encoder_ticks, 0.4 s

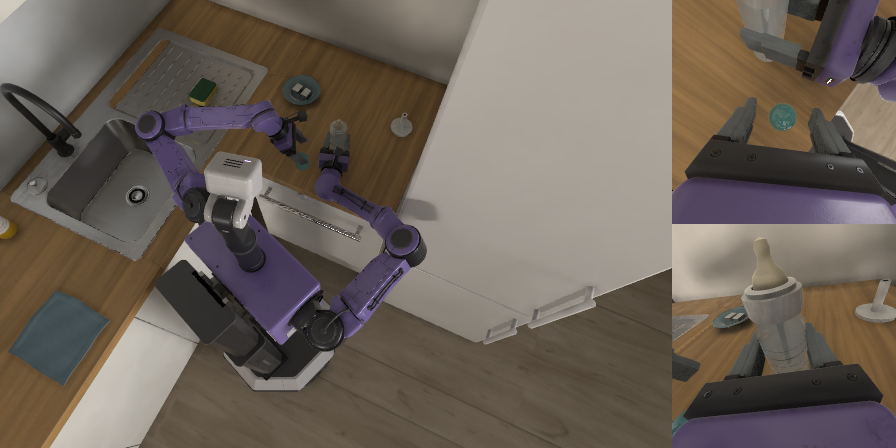R joints 104 5 67 101 -13 64 96, 547 186 972, 80 58 -14, 59 -81 0, 55. L joints 129 85 69 134 76 85 -16, 426 232 977, 36 -33 -87, -67 -74 0, 74. Torso joints 652. Base. Camera -39 -360 2112, 29 27 -92, 70 -71 2
3234,2109,2813,3197,1897,2771,3136,55,3512,3016,2833,3577,2913,3010,1862,74,652,0,0,2048

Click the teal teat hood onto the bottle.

3233,2109,2813,3197,1897,2770,3137,50,3510,3022,2830,3582,2909,3005,1865,74,652,0,0,2048
